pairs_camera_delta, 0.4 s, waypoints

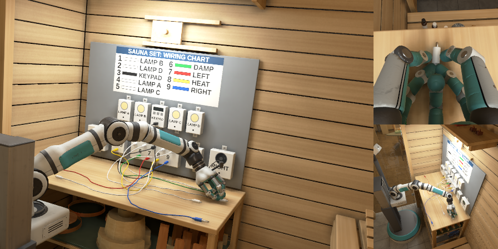R 142 327 1676, 52 84 -14, -85 49 -20, 18, tips 0 -24 147, 24 -8 147, 3 4 145, 13 -17 93, -6 -3 146. Base. Camera 609, 11 -98 -17

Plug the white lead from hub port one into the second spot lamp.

position x=+0 y=+0 z=+0 grip=-1 thumb thumb_x=+0 thumb_y=-1 thumb_z=+1 index index_x=+0 index_y=+0 index_z=+0 middle middle_x=-6 middle_y=-8 middle_z=-7 ring ring_x=+0 ring_y=+0 ring_z=+0 little little_x=+8 little_y=+3 little_z=-6 | base forward=+0 left=+0 turn_left=+0.0
